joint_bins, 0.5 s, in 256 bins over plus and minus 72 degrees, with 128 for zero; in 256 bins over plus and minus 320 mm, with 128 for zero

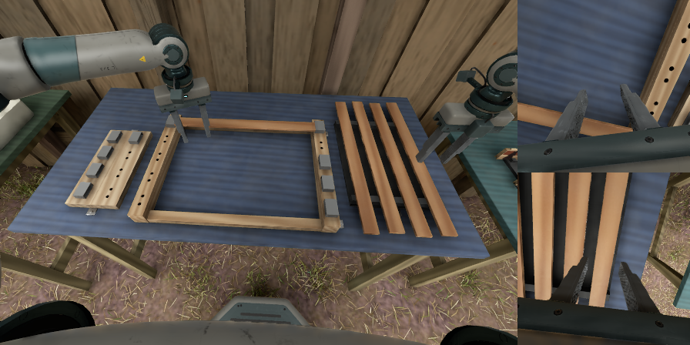R joints 64 66 -59 103 81 -98 34, 560 -459 85, 1 0 -100, 0 -100 0, 55. L joints 90 41 -95 101 -91 85 83, 617 218 82, 0 -1 -100, -39 92 -1, 58. Torso joints 665. Base. Head 3 54. Camera 129 3 576, 59 3 -81, 5 -100 0

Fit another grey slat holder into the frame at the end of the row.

128 128 128 128 128 128 128 109 128 146 127 110 130 127 168 115 127 128 128 128 128 128
